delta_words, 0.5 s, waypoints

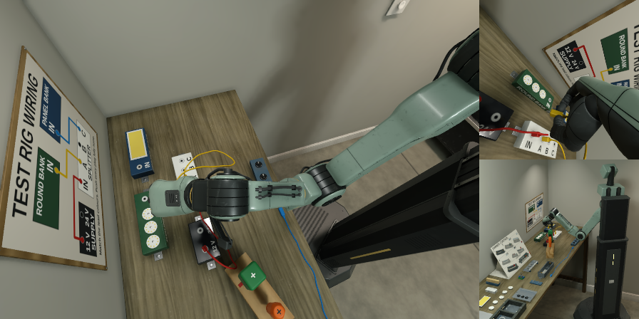R -136 586 207, -6 89 46, -99 0 -14, 1, tips 23 41 128, 24 68 131, 8 54 76, -13 52 67. Base. Camera 738, 4 87 49, 100 -5 0

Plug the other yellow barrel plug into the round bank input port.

R left 100 down 32 away 30 tipaway 19 cw 2 tipleft 7 close 1t502516491i504483489m500500501r500500500 B500500500
